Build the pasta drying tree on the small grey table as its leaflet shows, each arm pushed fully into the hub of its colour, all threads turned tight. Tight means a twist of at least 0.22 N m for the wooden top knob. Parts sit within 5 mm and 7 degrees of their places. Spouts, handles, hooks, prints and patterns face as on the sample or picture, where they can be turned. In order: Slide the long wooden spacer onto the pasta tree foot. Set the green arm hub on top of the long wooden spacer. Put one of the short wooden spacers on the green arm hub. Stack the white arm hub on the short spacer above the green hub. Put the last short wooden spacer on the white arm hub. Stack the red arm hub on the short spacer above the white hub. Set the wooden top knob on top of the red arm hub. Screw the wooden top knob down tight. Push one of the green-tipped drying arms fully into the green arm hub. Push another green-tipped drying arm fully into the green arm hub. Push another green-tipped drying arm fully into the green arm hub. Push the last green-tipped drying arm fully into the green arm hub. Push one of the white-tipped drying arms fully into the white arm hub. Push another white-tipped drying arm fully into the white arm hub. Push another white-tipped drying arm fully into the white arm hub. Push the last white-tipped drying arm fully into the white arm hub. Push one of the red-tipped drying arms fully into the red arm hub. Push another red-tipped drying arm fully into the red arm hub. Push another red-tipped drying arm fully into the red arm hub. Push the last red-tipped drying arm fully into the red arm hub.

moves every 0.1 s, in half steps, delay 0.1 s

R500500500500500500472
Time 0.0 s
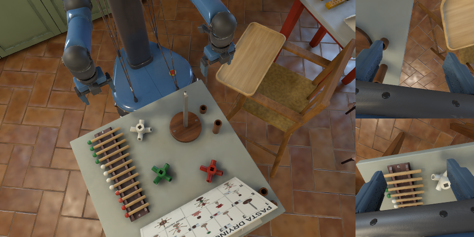C569 R422724361500600500588500547094e405690436 L529724388500600500588500547094e507682464

R504498501498498500500 L508498506498500499500
R513494501496492499500 L522494513495498497500
R525488500491486498500 L542490526491496496500
R537482499485480500500 L560482540486494495500
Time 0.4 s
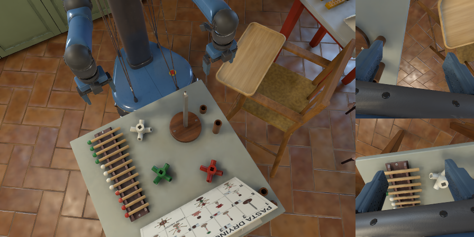C569 R425723361501600496585501552074e405690437 L534723391502600496588500548094e508683467

R547478498482474501500 L573474551486492493500
R553476499480470501500 L581468560486492493500
R555476498478468502500 L580466562486492493500
R555476498478468502500 L577464559486492493500
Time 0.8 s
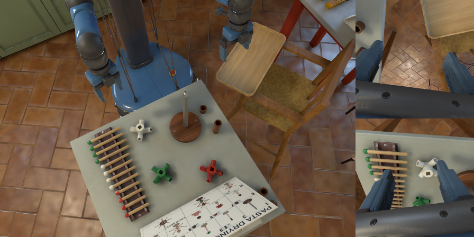C569 R436718361502598481572512569066e406690440 L551717404507599485585502553094e510687477

R555476496478470504500 L567468553488494495500
R555474496479470505500 L555474544491494496500
R555474496479468507500 L539482531495496495500
R555474496480470509500 L526488520497498497500
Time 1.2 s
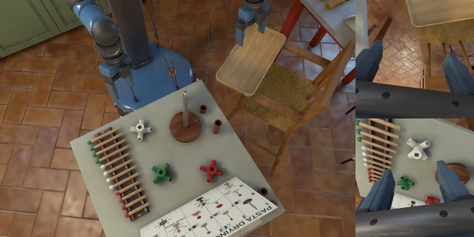C569 R449713360504594466552527581066e407690441 L564711413511597477583504556094e511688483

R555474496480470509500 L513494511498498499500
R555474496480470509500
R555476496480470511500
R553476497479472514500
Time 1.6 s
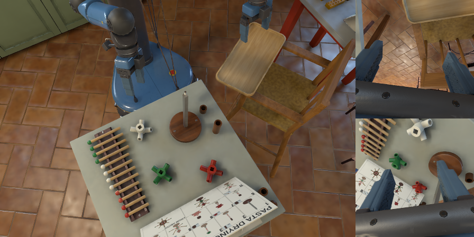C569 R461707359505588453530543585066e410690441 L566710415512596476582504557094e512688483

R553474497479472516500 L500498500
R555472498481472515500
R553474499482472517500
R553474499482472519500
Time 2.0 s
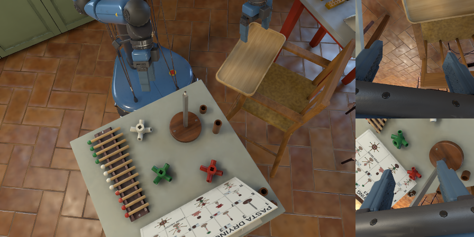C569 R473701359506581441506558581066e414689439 L566710415512596476582504557094e512688483

R551474499482474519500
R551474499483474521500
R551476499483474523500
R549478498483474523500
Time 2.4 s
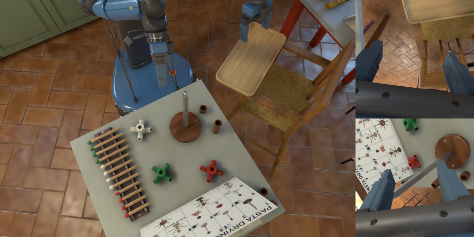C569 R484696358506573432479567571066e421688437 L566710415512596476582504557094e512688483

R548480496483476523500
R548480494484476525500
R548484494486476526500
R547486492486478526500
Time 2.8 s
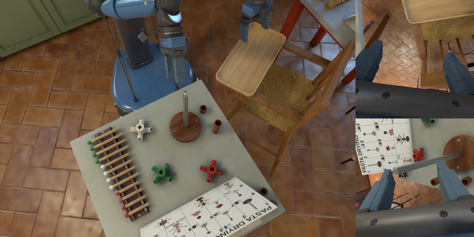C569 R495692357506566425454568557066e428686436 L566710415512596476582504557094e512688483

R545488489489478528500
R545490489489478530500
R544492487489480530500
R544494487489480530500
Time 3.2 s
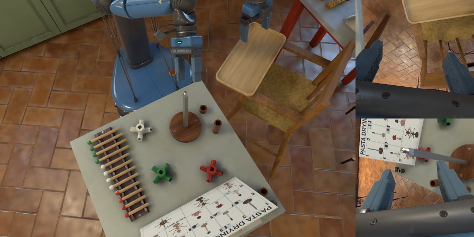C569 R505690354504560420431560542066e436682434 L566710415512596476582504557094e512688483

R544496485491480531500
R541498483493480531500
R541498483493482531500
R541500483492482533500
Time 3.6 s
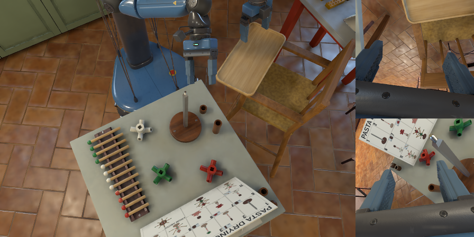C569 R515689351502556417414543527066e444678431 L566710415512596476582504557094e512688483

R541500483494482533500
R541502481496482532500
R539502482496482532500
R535502483495484530500
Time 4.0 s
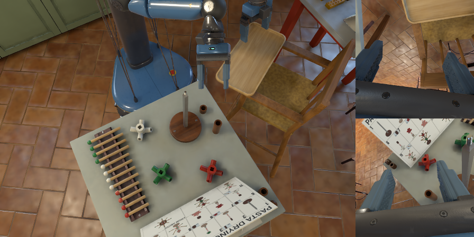C569 R524690346499553415403520513066e452672428 L566710415512596476582504557094e512688483

R531502486496486526500
R526500487497488521500
R518500491498492517500
R511500495499496511500
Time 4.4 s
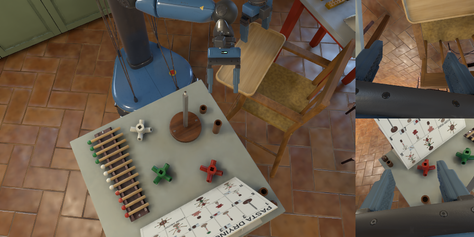C569 R530690344497551414400502504066e458667426 L566710415512596476582504557094e512688483

R506500499499498504500
R502500500500498502500
R500500500
hold
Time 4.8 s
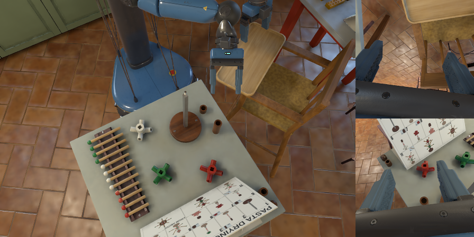C569 R531690343497550414400500503066e459666425 L566710415512596476582504557094e512688483

hold
R500502500 L500504500
R500510500e500512500 L500512500e500512500
R498522500e500526500 L500522500e500524500
R498534500e498536500 L500532500e502534500
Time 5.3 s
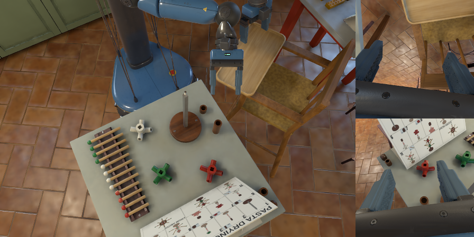C569 R531693343497550414400500503066e459668425 L566713415512596476582504557094e512690483

R500542500e500540500 L500540500e500540500
R500550500e500542500 L498550500e497544503
R500548500e500542500 L500548500e499542502
R500544500e500540500 L500544500e498540500
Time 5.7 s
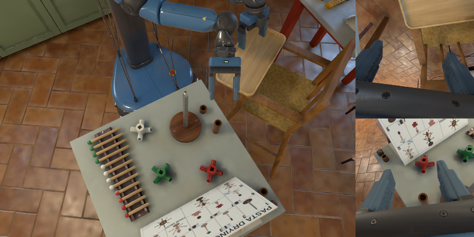C569 R531704343497550414400500503066e459677425 L566723415512597477582504557094e511699484

R500538500e500540500 L500538500e500540500
R500536500e500540500 L498538500e500540500
R500538500e500540500 L500538500e500540500
R500542500e500540500 L500542500e500540500
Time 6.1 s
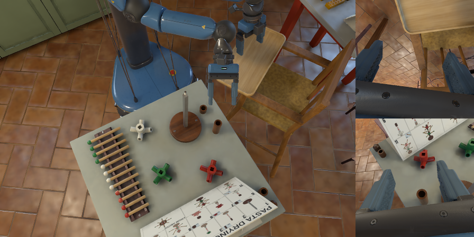C569 R531713343497550414400500503066e459686425 L566732415512596476582504557094e511708484

R500538500e500542500 L500538500e500540500
R500538500e498542500 L500538502e502540500
R498540500e498542500 L500538500e500540500
R498540500e500540500 L500540500e500540500
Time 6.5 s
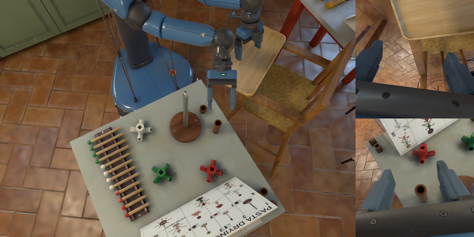C569 R531722343497550414400500503066e459695425 L566741415512596476582504557094e511717484

R500538500e500540500 L500538500e500540500
R500538502e500540500 L500538500e500540500
R500538502e500540500 L500538500e500540500
R500540500e500540500 L498540500e500540500
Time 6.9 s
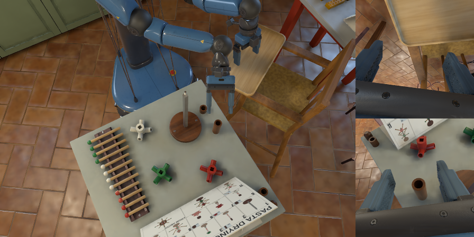C569 R531730343497550414400500503066e459704425 L566750415512596476582504557094e511726484

R500538500e500540500 L498538500e500540500
R498534500e500540500 L500534500e501540498
R500524500e500538500 L500524500e505536495
R500512500e500522500 L500512500e503522497
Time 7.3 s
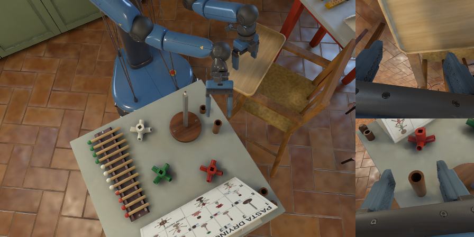C569 R531738343497550414400500503066e459713425 L566757415512596476582504557094e512735483

hold
hold
hold
hold
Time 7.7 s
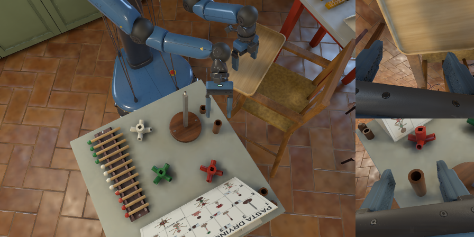C569 R531738343497550414400500503066e459714425 L566758415512596476582504557094e512736483

hold
R501512496498500500482
R500522492
R501530487
R502536485
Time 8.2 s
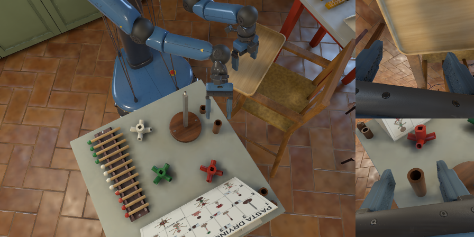C569 R531741342497550413400500503066e459713425 L566758415512596476582504557094e512736483

R500538485
R500536485
R499528490
R499516494500500498476
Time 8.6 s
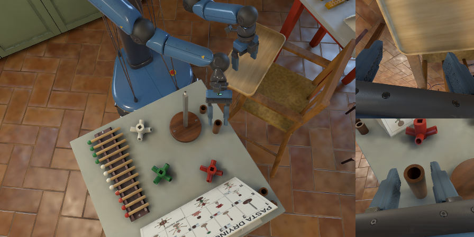C569 R531750339497550413400500503048e461711423 L566758415512596476582504557094e512736483

R499508496
hold
hold
hold
